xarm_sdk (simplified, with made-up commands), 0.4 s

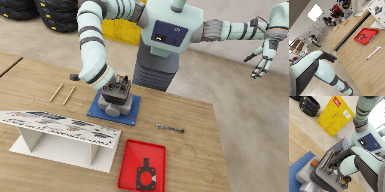R 519 -231 226, -7 1 -100, -100 6 7, 5, tips 13 31 104, 21 47 106, 5 49 105. L 391 329 397, 0 0 -100, -100 0 0, 81, tips 13 10 103, 18 -89 104, 3 -90 105. Base. Camera 871 -115 665, -60 8 -79, -14 97 20
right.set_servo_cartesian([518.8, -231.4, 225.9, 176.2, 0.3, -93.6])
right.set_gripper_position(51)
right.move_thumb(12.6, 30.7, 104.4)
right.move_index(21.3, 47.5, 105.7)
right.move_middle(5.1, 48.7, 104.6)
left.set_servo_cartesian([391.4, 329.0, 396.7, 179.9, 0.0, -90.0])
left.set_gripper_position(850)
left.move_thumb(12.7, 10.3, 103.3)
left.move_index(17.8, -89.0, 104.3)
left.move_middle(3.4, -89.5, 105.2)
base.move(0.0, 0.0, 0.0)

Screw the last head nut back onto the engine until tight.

right.set_servo_cartesian([518.1, -233.2, 225.2, 174.9, 0.1, -141.8])
right.set_gripper_position(0)
right.move_thumb(14.0, 41.2, 100.8)
right.move_index(19.0, 40.1, 102.8)
right.move_middle(5.0, 44.8, 102.8)
left.set_servo_cartesian([391.2, 329.2, 396.7, 179.9, 0.1, -90.0])
base.move(0.0, 0.1, 0.0)
